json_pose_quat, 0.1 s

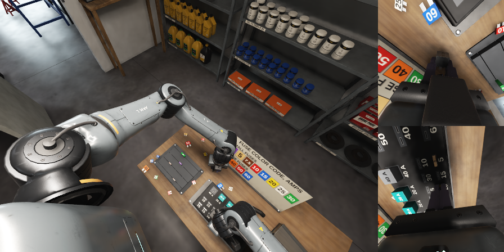R 279 -42 62, 0 -1 -100, -98 -19 0, 4. L 438 157 35, 0 -1 -100, -74 67 -1, 27. Base. Camera 196 55 893, 26 40 -88, 84 -55 0
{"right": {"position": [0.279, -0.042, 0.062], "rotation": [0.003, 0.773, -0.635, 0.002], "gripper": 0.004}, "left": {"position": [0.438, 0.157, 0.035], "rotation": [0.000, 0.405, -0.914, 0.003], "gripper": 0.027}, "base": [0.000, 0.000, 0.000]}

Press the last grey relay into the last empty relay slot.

{"right": {"position": [0.279, -0.042, 0.061], "gripper": 0.014}, "left": {"position": [0.430, 0.154, 0.061], "rotation": [0.017, 0.458, -0.887, 0.051], "gripper": 0.017}}
